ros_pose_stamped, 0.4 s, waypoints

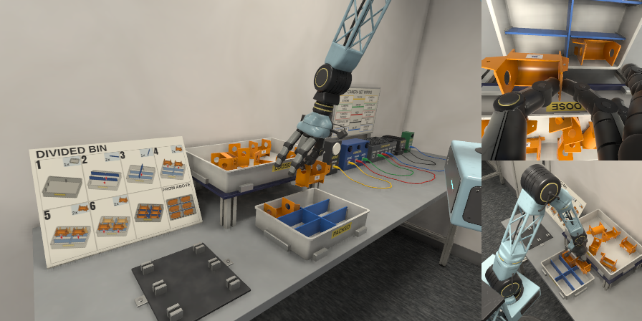R 542 -111 198, 19 3 -98, 28 96 9, 0, tips 0 -14 175, 30 94 176, 0 7 177, -30 95 176. Camera 233 717 454, 54 -79 -28, -82 -58 4
pose: {position: {x: 0.5424, y: -0.1108, z: 0.1982}, orientation: {x: 0.147, y: 0.984, z: 0.030, w: 0.093}}
gripper: {position: 0.0000}
thumb: {thumb_x: 0.0000, thumb_y: -0.0136, thumb_z: 0.1750}
index: {index_x: 0.0303, index_y: 0.0943, index_z: 0.1759}
middle: {middle_x: 0.0000, middle_y: 0.0069, middle_z: 0.1773}
ring: {ring_x: -0.0303, ring_y: 0.0948, ring_z: 0.1762}

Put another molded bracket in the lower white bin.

pose: {position: {x: 0.5416, y: -0.1108, z: 0.1596}, orientation: {x: 0.148, y: 0.984, z: 0.029, w: 0.091}}
gripper: {position: 0.0001}
thumb: {thumb_x: 0.0000, thumb_y: -0.0017, thumb_z: 0.1698}
index: {index_x: 0.0303, index_y: 0.0947, index_z: 0.1756}
middle: {middle_x: 0.0000, middle_y: -0.0122, middle_z: 0.1677}
ring: {ring_x: -0.0303, ring_y: 0.0947, ring_z: 0.1763}
